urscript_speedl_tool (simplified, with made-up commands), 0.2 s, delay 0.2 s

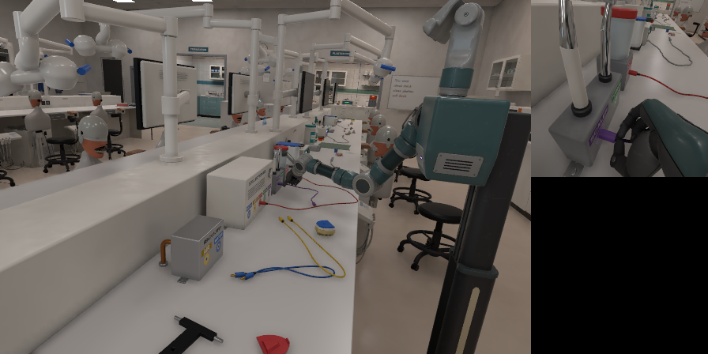R 120 485 1574, -48 86 15, 29 0 96, 0, tips 17 37 106, 19 54 108, 7 45 63, -10 43 56, -22 42 51. Base. Camera 1385, 2 27 96, 100 -6 0

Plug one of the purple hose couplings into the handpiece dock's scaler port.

speedl(in_tool([-0.041, 0.020, -0.023, 0.00, 0.00, 0.00]), a=5)
rq_move(255)
set_thumb([0.000, 0.000, 0.000])
set_index([0.000, 0.000, 0.000])
set_middle([0.000, 0.000, 0.000])
set_ring([0.000, 0.000, 0.000])
set_little([0.000, 0.000, 0.000])
set_base([0.005, 0.001, 0.03])
